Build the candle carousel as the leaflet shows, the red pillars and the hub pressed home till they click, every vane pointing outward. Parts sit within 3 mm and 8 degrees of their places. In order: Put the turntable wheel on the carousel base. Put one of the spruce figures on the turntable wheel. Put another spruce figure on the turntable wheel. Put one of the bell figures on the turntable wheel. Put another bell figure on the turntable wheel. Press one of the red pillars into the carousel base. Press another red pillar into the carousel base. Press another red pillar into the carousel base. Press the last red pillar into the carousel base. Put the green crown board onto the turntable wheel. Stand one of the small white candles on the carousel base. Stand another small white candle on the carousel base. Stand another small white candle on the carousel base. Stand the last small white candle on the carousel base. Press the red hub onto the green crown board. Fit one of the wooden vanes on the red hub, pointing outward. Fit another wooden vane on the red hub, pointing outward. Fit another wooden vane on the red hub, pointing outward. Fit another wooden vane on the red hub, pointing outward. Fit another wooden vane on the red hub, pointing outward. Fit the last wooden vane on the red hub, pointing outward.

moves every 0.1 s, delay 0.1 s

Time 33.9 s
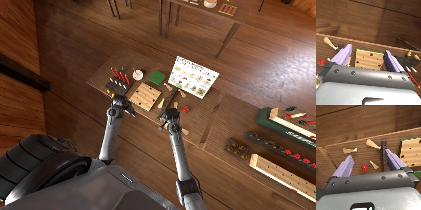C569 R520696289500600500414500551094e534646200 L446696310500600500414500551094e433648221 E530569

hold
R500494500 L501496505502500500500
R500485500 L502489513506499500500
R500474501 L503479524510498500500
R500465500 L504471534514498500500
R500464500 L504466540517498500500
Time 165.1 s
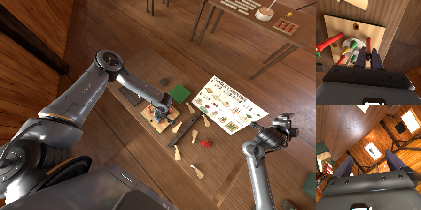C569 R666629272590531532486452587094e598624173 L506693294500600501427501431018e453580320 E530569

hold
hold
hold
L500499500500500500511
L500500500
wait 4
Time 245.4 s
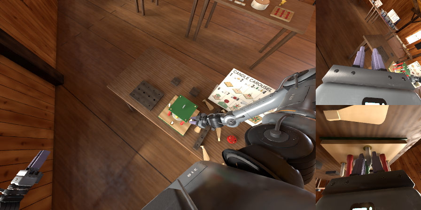C569 R566703294456587521457500409024e634578297 L362640243509531595588453507024e393567131 E465569

R504492498
R508482496
R513473495
R513467495500499500500
R508469497
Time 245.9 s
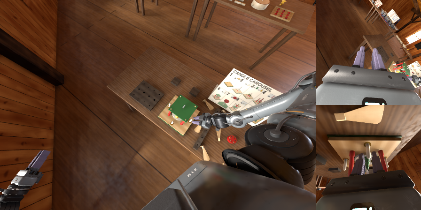C569 R571690292456587521458500409024e640567289 L362640243509531595588453507024e393567131 E465569

R502474499
R499483500
R498491501
R499496500
R500499500
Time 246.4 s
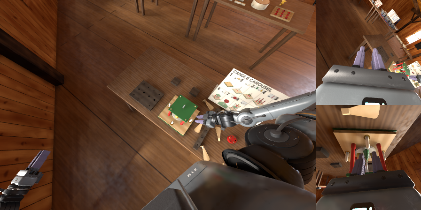C569 R571684292456587521458500409024e643559284 L362640243509531595588453507024e393567131 E465569

hold
hold
B498499497
B493497487
B484494473
B476492459
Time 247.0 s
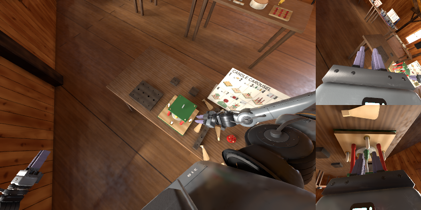C569 R571684292455587521458500409024e643559283 L362640243509531595588453507024e394567131 E465569

B469489448
B463486439
B460482432
B459479428
B459477428
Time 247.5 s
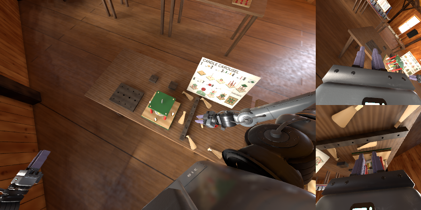C569 R571684292456587521458500409024e643559284 L362640243509531595588453507024e393567131 E465569

B461478430
B464480435
B469482443
B474485453
B481488465
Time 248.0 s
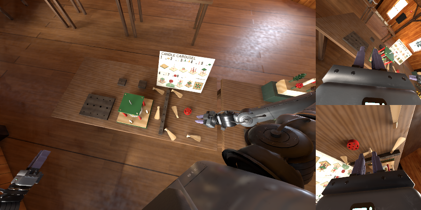C569 R571684292456587521458500409024e643559284 L362640243509531595588452507024e393567131 E465569

B489493479
B496497492
hold
hold
hold
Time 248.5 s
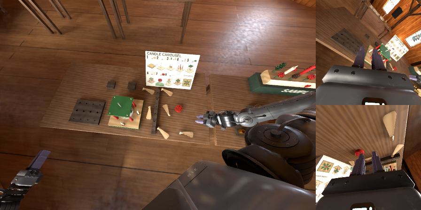C569 R571684292455587521458500409024e643559284 L362640243509531595588453507024e393567131 E465569

hold
hold
R499501501500500500540
R494504507499498497540
R487507515497496493540
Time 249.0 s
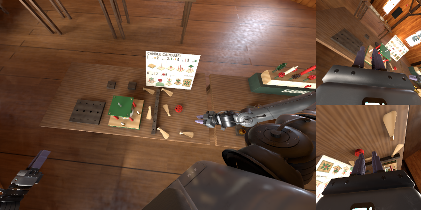C569 R571684292456588520459500409024e643560285 L362640243509531595588453507024e393567131 E465569

R479511525496494490540
R474514532495492487540
R471516536495491485540
R471516538495491483532
R471515537496491483500
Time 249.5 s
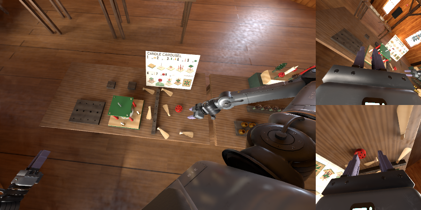C569 R558692308475596508472500404070e630576301 L362640243509531595588453507024e393567131 E465569

R472515535496491484500e444530541
R479519526497492486500
R487521517499494489500
R495518507499497493500
R499511502
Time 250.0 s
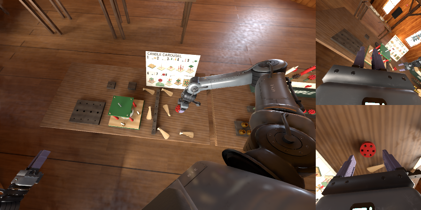C569 R547701323499600501485500401080e607588316 L362640243509531595588453507024e393567131 E465569

R500505500
hold
R500500500
R500500500
hold
hold
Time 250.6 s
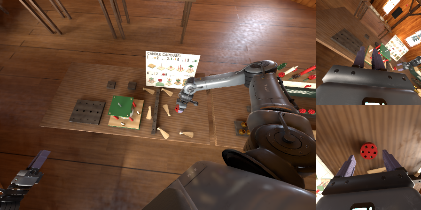C569 R547704323500600500485500401080e606589316 L362640243509531595588453507024e393567131 E465569

hold
hold
R499500500
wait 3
R499509500
R498519500
R498524499
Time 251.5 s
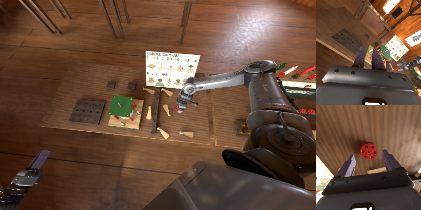C569 R546706323500600500486500401080e604591316 L362640243509531595588453507024e393567131 E465569

R500524499
R501518500
R500510500
R500504500
R500501500499500500500
